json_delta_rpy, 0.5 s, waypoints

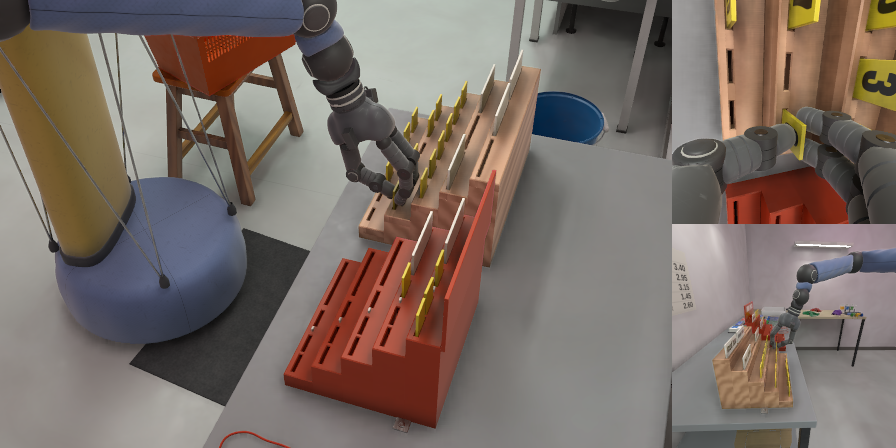R 791 -566 94, 37 -7 -93, 91 -17 38, 0, tips 0 -2 171, 15 20 179, -15 20 179. Base. Camera 938 -1644 1054, -16 71 -69, 98 18 -4

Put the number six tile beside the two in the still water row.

{"arm": {"position": {"x": -0.1, "y": 0.1, "z": 0.2}, "thumb": {"thumb_x": 0.0, "thumb_y": 5.6, "thumb_z": -1.4}, "index": {"index_x": 0.0, "index_y": -13.6, "index_z": -3.1}, "middle": {"middle_x": 0.0, "middle_y": -13.6, "middle_z": -3.1}}}
